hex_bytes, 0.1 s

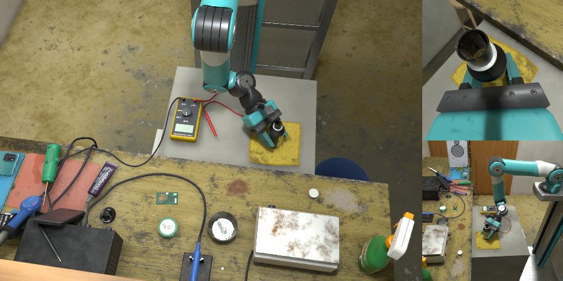R 176 1042 548, 54 53 -65, -77 0 -64, 43. Camera 1814, -1 89 46, 100 1 0

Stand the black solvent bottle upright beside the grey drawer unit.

7D67FE815800800800932
